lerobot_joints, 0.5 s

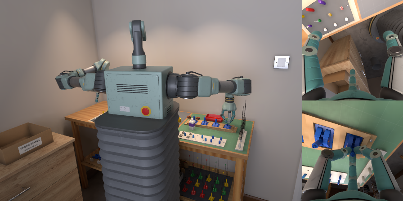R joints 79 43 -96 61 -116 88 -76, 586 -387 857, 0 0 -100, -35 -94 0, 5, tips 0 -11 144, 9 6 145, -8 5 145. L joints 65 79 -53 116 -136 130 -102, 374 439 1039, 0 0 -100, 0 -100 0, 142, tips 0 82 147, 71 -41 147, -71 -41 147. Torso joints 409. Base. Camera -825 -401 1446, 88 37 -30, 37 -93 -5
{"right_j1.pos": 78.6, "right_j2.pos": 43.3, "right_j3.pos": -96.1, "right_j4.pos": 61.4, "right_j5.pos": -116.4, "right_j6.pos": 87.6, "right_j7.pos": -76.2, "right_grip.pos": 3, "right_thumb_x.pos": 0.0, "right_thumb_y.pos": -11.0, "right_thumb_z.pos": 144.4, "right_index_x.pos": 9.4, "right_index_y.pos": 5.6, "right_index_z.pos": 145.3, "right_middle_x.pos": -8.1, "right_middle_y.pos": 5.1, "right_middle_z.pos": 145.2, "left_j1.pos": 65.1, "left_j2.pos": 79.0, "left_j3.pos": -52.6, "left_j4.pos": 115.8, "left_j5.pos": -135.7, "left_j6.pos": 130.1, "left_j7.pos": -101.7, "left_grip.pos": 100, "left_thumb_x.pos": 0.0, "left_thumb_y.pos": 82.0, "left_thumb_z.pos": 146.6, "left_index_x.pos": 71.1, "left_index_y.pos": -41.1, "left_index_z.pos": 146.5, "left_middle_x.pos": -71.1, "left_middle_y.pos": -41.0, "left_middle_z.pos": 146.5, "t1.pos": 409.0, "forward.pos": 0.0, "left.pos": 0.0, "turn_left.pos": 0.0}

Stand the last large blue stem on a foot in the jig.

{"right_j1.pos": 76.5, "right_j2.pos": 42.3, "right_j3.pos": -95.8, "right_j4.pos": 59.0, "right_j5.pos": -115.9, "right_j6.pos": 85.8, "right_j7.pos": -77.0, "right_grip.pos": 12, "right_thumb_x.pos": 0.0, "right_thumb_y.pos": 9.2, "right_thumb_z.pos": 133.2, "right_index_x.pos": -17.4, "right_index_y.pos": -9.9, "right_index_z.pos": 124.3, "right_middle_x.pos": 18.5, "right_middle_y.pos": -11.1, "right_middle_z.pos": 122.7, "left_j1.pos": 65.5, "left_j2.pos": 78.5, "left_j3.pos": -52.9, "left_j4.pos": 115.4, "left_j5.pos": -136.2, "left_j6.pos": 130.6, "left_j7.pos": -101.9, "left_grip.pos": 100, "left_thumb_x.pos": 0.0, "left_thumb_y.pos": 82.0, "left_thumb_z.pos": 146.6, "left_index_x.pos": 71.1, "left_index_y.pos": -41.1, "left_index_z.pos": 146.5, "left_middle_x.pos": -71.1, "left_middle_y.pos": -41.1, "left_middle_z.pos": 146.5, "t1.pos": 408.7, "forward.pos": 0.0, "left.pos": 0.1, "turn_left.pos": 0.0}
